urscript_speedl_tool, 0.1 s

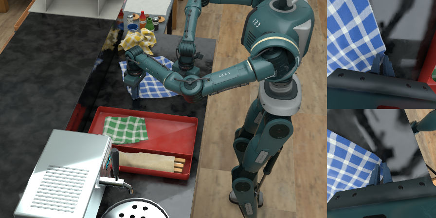R 106 1346 1620, -1 100 0, 85 1 -52, 10. L -104 1346 1579, -1 100 1, -43 0 -90, 10. Base. Camera 1359, 1 67 74, 100 -1 0

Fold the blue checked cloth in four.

speedl(in_tool([-0.001, -0.007, 0.000, -0.03, -0.02, -0.01]), a=5) # right
rq_move(240) # right
speedl(in_tool([0.002, -0.005, -0.003, 0.00, 0.00, 0.00]), a=5) # left
rq_move(238) # left
set_base([0.000, 0.000, 0.00])
